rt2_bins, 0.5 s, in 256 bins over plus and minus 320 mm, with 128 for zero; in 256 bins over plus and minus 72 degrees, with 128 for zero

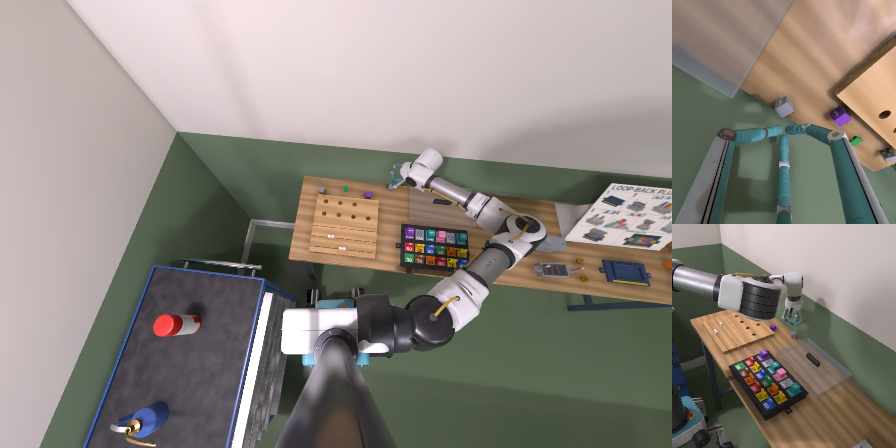R 650 -289 81, 32 20 -93, -4 98 19, 5, tips 0 -9 199, 7 4 199, -8 5 200. Base. Camera 35 -11 1108, 36 0 -93, -1 -100 0

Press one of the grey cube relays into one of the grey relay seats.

0 128 128 110 128 128 154 246 128 128 128 128 128 128 128 128 128 128 128 128
